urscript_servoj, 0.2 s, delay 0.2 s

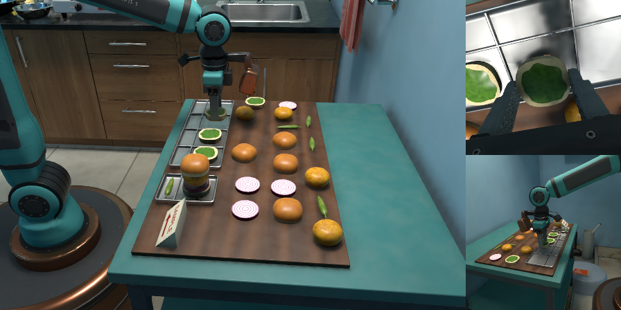R joints -14 -6 117 0 69 13, 561 124 56, 0 0 -100, -2 100 0, 56. Base. Camera 712 -794 518, -10 83 -55, 99 11 -1
servoj([-0.2435, -0.1002, 2.0401, 0.0006, 1.1982, 0.2201])
rq_move(126)
set_base([0.000, 0.000, 0.0000])

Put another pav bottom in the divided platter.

servoj([-0.2498, -0.0973, 2.0746, 0.0003, 1.1612, 0.2264])
rq_move(133)
set_base([0.000, 0.000, 0.0003])
